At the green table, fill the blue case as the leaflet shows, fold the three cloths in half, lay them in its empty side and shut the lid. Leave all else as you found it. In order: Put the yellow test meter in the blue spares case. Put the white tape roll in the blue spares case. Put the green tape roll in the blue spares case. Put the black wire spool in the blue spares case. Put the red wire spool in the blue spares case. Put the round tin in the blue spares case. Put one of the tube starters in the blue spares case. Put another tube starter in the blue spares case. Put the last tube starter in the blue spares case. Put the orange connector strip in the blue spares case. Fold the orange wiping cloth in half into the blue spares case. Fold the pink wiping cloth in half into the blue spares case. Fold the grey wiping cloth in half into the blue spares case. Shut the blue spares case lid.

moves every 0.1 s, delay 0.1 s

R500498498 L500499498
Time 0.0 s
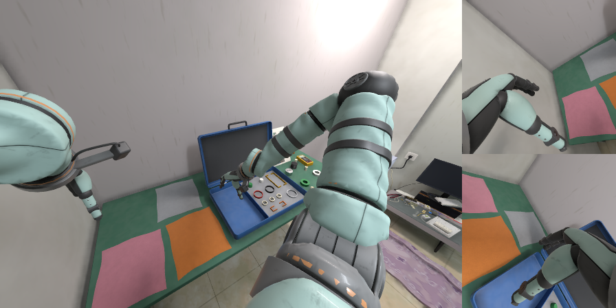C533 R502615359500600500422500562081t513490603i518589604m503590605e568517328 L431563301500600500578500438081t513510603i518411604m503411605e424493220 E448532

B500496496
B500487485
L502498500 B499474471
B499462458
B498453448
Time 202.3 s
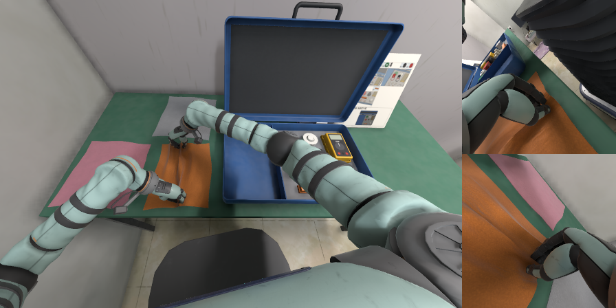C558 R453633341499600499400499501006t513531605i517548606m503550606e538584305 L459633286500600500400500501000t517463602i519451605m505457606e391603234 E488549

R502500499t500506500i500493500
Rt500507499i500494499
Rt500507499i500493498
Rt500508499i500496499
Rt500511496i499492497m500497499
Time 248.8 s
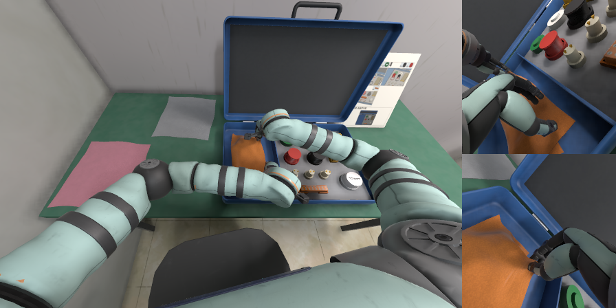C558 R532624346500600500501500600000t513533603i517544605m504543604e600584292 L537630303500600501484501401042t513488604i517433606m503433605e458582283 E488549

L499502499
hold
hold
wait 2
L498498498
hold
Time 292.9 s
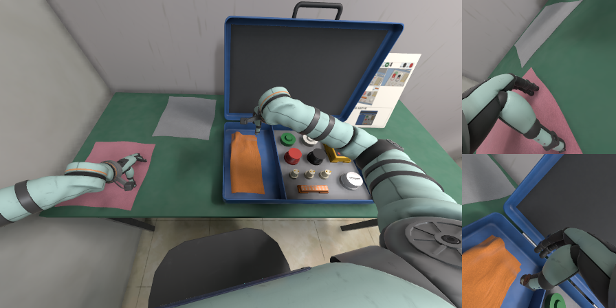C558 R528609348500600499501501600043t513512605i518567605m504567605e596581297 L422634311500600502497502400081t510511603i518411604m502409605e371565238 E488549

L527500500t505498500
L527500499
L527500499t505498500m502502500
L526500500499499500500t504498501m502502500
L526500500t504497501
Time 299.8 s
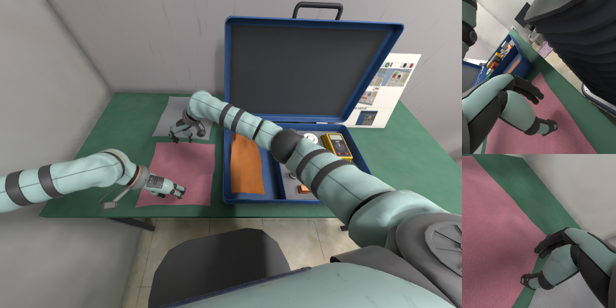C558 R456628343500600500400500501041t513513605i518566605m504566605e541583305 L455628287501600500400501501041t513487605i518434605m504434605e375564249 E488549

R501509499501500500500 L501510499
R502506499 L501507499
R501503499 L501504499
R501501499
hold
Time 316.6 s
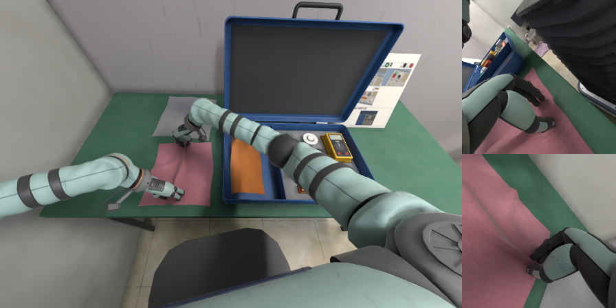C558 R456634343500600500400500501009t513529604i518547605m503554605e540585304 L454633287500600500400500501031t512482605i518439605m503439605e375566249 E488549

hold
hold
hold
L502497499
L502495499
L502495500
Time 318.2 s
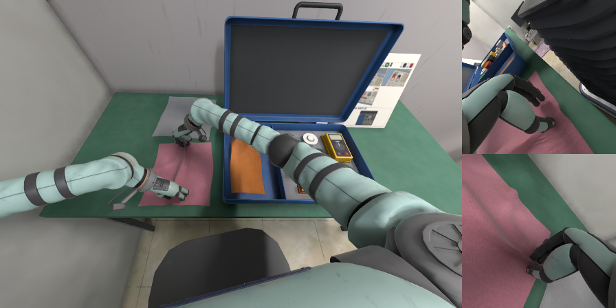C558 R456634343500600500400500501009t513529604i518547605m503554605e540585304 L458632287499600500400500501031t512482605i518439605m503439605e377567251 E488549

L501501499
L501500499
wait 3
L501499499
L501500499
L501501499
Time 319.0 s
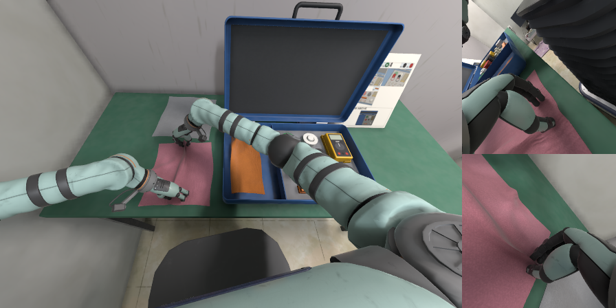C558 R456634343500600500400500501009t513529604i518547605m503554605e540585304 L458633287500600500400500501031t512482605i518439605m503439605e377568251 E488549

L501501500
L501501500
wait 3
L501502499
hold
L501501499t501499500
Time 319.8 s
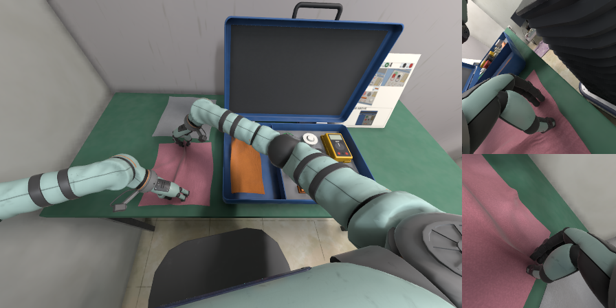C558 R456634344500600500400500501009t513529604i518547605m503554605e540585304 L458634287500600500400500501031t512483605i518439605m503439605e377568251 E488549

hold
Li500499501
hold
Lm500499501
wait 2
Lt500494500i500506500m500505500
L500501500
Li500507500m500506500
L499502499501500500500t500495500i500503499m500505500
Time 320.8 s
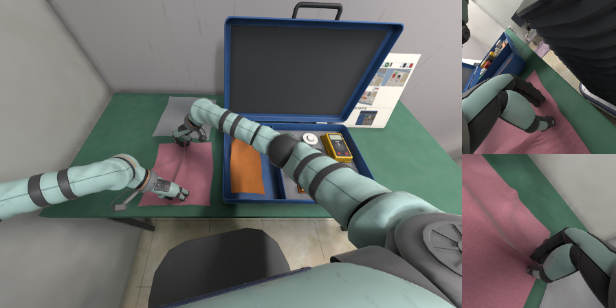C558 R456634344500600500400500501010t513529604i518548605m503554605e539585304 L458633287500600500400500501024t513479605i518441606m503443606e377568251 E488549

L499502499t500494499i500508498m500502499
Lt501488497i500513497m500503499
Lt502483495i499516496m500505498
hold
Lt501489496
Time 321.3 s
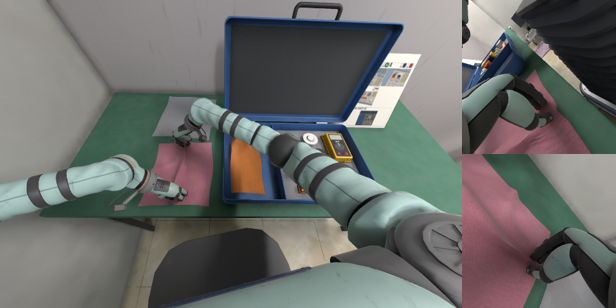C558 R457634344500600500400500501010t513528604i518547605m503554605e540585304 L458634287500600501400500501007t513470603i517452604m503448604e377569251 E488549

L501500499t501496499i500503499
L500500499t501500500i501502500m500500501
L499501499t500502501i501501500m500499501
Lt500502501i500500501
L500501499t500502501
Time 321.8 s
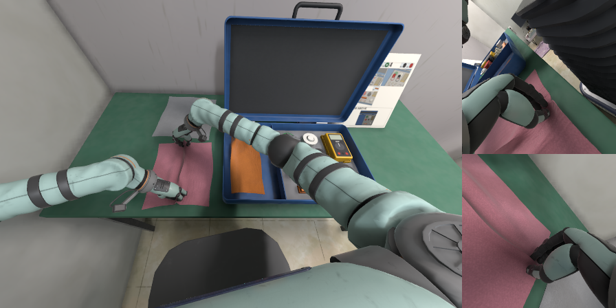C558 R456634343500600500400500501010t513528604i518548605m503554605e540585304 L457634287500600501400500501004t513468603i518453604m503450604e377569251 E488549

Lt500503501i500499501
L500502499
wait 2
L499501499t500503501i500497501m500499501
Lt500507501i500492501m500494501
L500499500499500501500t500512501i500487501m500490501
L500497500t500513501i500486501m500489501
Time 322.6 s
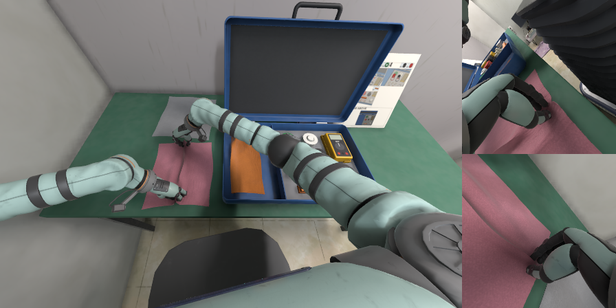C558 R456634344500600500400500501010t513528604i518548605m503554605e540585304 L457634287500600500400500501010t513472604i517451605m503447605e377568251 E488549

L501495501t500511500i500488500m500491500
L501495502t500505500i500493500
L501496503i500498500m500499500
L501497504
L501498505i500501500m500501500
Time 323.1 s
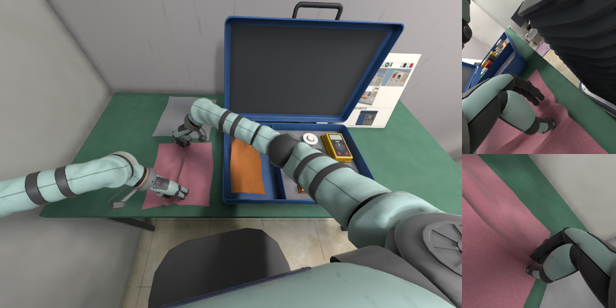C558 R456634343500600500400500501010t513528604i518547605m503554605e540585304 L457632288500600500400500501034t513484604i517437605m503437605e377567252 E488549

L501498505i500501500
L501498505
L501498504
L501499503
L501499502
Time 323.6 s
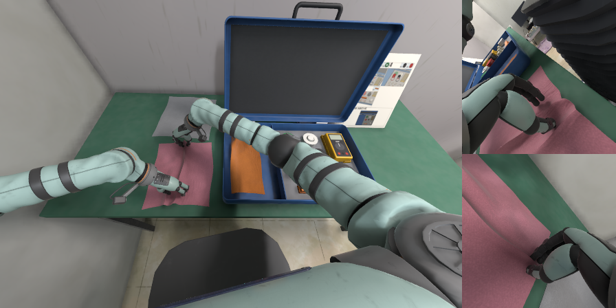C558 R456634343500600500400500501010t513528604i518547605m503554605e540585304 L457632291500600500400500501034t513484604i517438605m503438605e378567253 E488549

hold
hold
hold
L501500498
L501501498
L501502497
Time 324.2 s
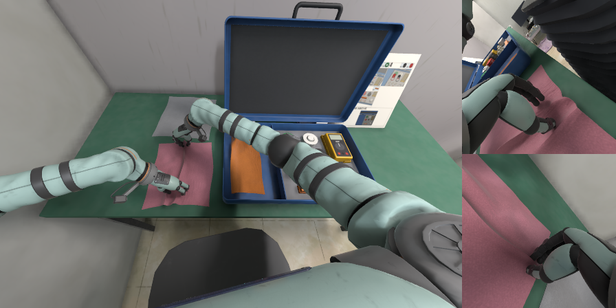C558 R456634343500600500400500501010t513528604i518547605m503554605e540585304 L457632292500600500400500501034t513484604i517438605m503438605e378568253 E488549

L501502497
L501501497
hold
L501500498
hold
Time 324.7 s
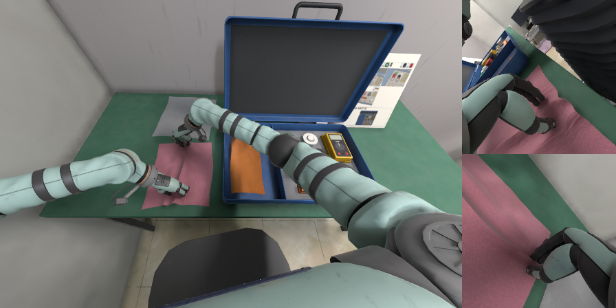C558 R456634343500600500400500501010t513528604i518547605m503554605e540585304 L457634291500600500400500501033t513484604i517438605m503438605e378568253 E488549

L500500499
L500501499
Li501500500
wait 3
Lt500499500
hold
Li501501500
hold
L501501499
Lt500495500i500505500m500505500
hold
Li500505500m500505500
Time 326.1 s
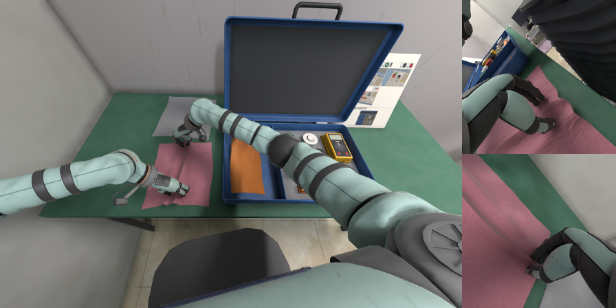C558 R456634343500600500400500501010t513528604i518548605m503554605e540585304 L457634291500600500400500501031t513483605i518439605m503439605e378569253 E488549

Lt500495500i500506500m500505500
Lt500495500m500505500
Lt500495500i500501500
L499501499t500494498i500507498m500502499
Lt501488496i500512497m500504498
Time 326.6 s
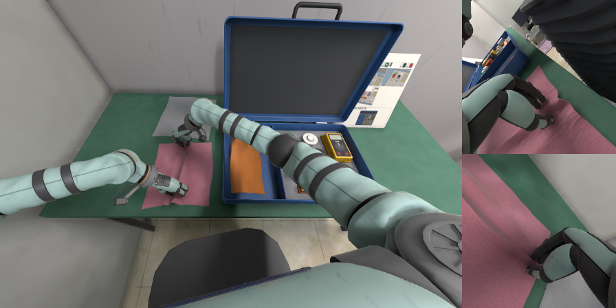C558 R456634343500600500400500501010t513528604i518548605m503554605e539585304 L457634291500600500400500501021t513477605i518439606m503446605e378569253 E488549

Lt502484495i500516496m500505498
hold
L500500499t501493498
L501500499t500498500i500503500m500502500
Lt499501500i500501500m500501500
L501501499t499503501i500500501m500500501
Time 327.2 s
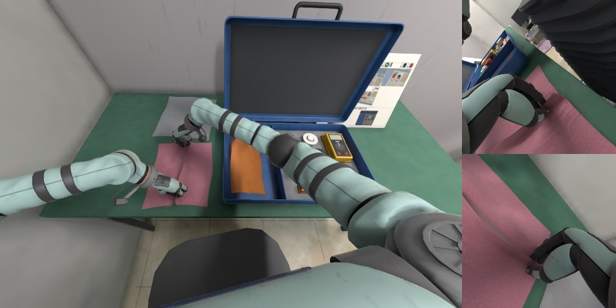C558 R456634343500600500400500501010t513528604i518548605m503554605e540585304 L457634291500600500400500501001t514466602i518453603m503451603e378569253 E488549

Lt499503502i500499501
Lt499504502i500498501
Li500497501m500499501
hold
Lt500504501
hold
Lt500505501
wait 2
Rt500501500
Rt501505499i500497499m500498500 Lt500499500i500500501m500500501
Rt501510497i499493498m500496499 Lt500493498i500503499m500502500
Rt502515495i499490496m500494498 Lt501489496i500506498m500504499
hold
Ri499492497 Lt501491497
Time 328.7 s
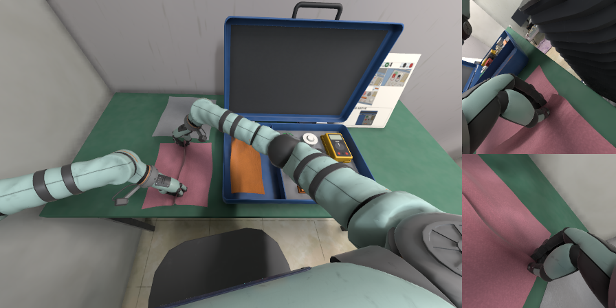C558 R456634343500600500400500501002t513533603i517545604m503550604e539585304 L457634291500600500400500501000t513465602i518454603m503452604e378569253 E488549

Rt501511496i499491497
Rm500498500 Lt501491497i499506498
Rt501512495 Lm500503499
Ri500490496 Lt501491496
Li500507498
L500501500
Rm501498499
Lt501490496
